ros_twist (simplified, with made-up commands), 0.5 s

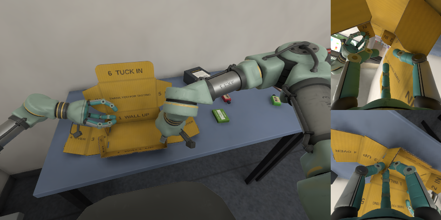R 446 -85 79, 38 8 -92, -1 100 9, 8, tips 0 -11 147, 11 7 147, -10 6 147. L 545 105 105, 0 -94 -34, 57 28 -77, 37, tips 0 27 147, 23 -13 147, -22 -13 146. Base. Camera 101 -16 520, 72 -14 -68, -19 -98 0

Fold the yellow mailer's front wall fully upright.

right_twist: {linear: {x: 0.070, y: 0.007, z: -0.017}, angular: {x: 0.01, y: 0.37, z: 0.00}}
right_gripper: {position: 0.000}
right_thumb: {thumb_x: 0.000, thumb_y: 0.012, thumb_z: -0.008}
right_index: {index_x: -0.022, index_y: -0.011, index_z: -0.013}
right_middle: {middle_x: 0.021, middle_y: -0.012, middle_z: -0.013}
left_twist: {linear: {x: 0.000, y: 0.000, z: 0.000}, angular: {x: 0.00, y: 0.00, z: 0.00}}
left_gripper: {position: 0.046}
left_thumb: {thumb_x: 0.000, thumb_y: -0.002, thumb_z: 0.000}
left_index: {index_x: 0.000, index_y: 0.000, index_z: 0.000}
left_middle: {middle_x: 0.000, middle_y: 0.000, middle_z: 0.000}
cmd_vel: {linear: {x: 0.000, y: 0.000}, angular: {z: 0.000}}
